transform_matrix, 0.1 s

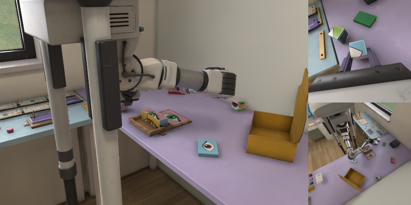R 481 410 37, 17 68 -72, 97 -25 0, 43. Base. Camera -103 -607 521, 56 74 -38, 80 -60 1
matrix: 0.178 0.969 0.170 0.481 0.693 -0.246 0.678 0.410 0.699 -0.002 -0.715 0.037; gripper: 0.043
base: 0.000 0.000 0.000

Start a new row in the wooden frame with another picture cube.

matrix: 0.275 0.939 0.207 0.480 0.743 -0.345 0.574 0.412 0.610 -0.004 -0.792 0.044; gripper: 0.040
